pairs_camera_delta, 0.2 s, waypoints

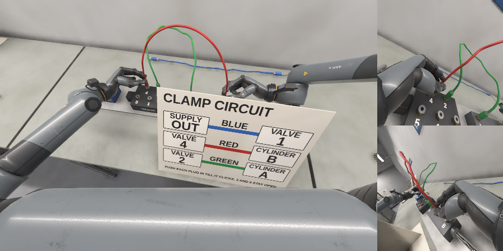R 144 -115 573, -89 43 12, -37 -86 35, 8, tips 17 35 124, 24 56 126, 6 63 125, -13 40 67. L -181 -183 608, 92 -2 39, 19 88 -43, 8, tips 17 -36 124, 24 -57 125, 6 -63 124, -13 -40 67. Base. Head 0 62. Camera 559, 0 -47 -88

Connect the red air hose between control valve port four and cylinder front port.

R: position x=+0 y=+1 z=+0 rotation rx=-0.1 ry=-0.3 rz=+0.0 grip=-8 thumb thumb_x=+1 thumb_y=+21 thumb_z=-7 index index_x=-1 index_y=-10 index_z=-4 middle middle_x=+0 middle_y=-8 middle_z=-4 ring ring_x=+0 ring_y=+0 ring_z=-2 | L: position x=+0 y=+1 z=+1 rotation rx=+0.0 ry=+0.2 rz=-0.1 grip=-5 thumb thumb_x=+0 thumb_y=-2 thumb_z=+0 index index_x=-1 index_y=+6 index_z=+0 middle middle_x=+0 middle_y=+0 middle_z=+0 ring ring_x=+0 ring_y=+0 ring_z=+0 | base forward=+0 left=+0 turn_left=+0.0
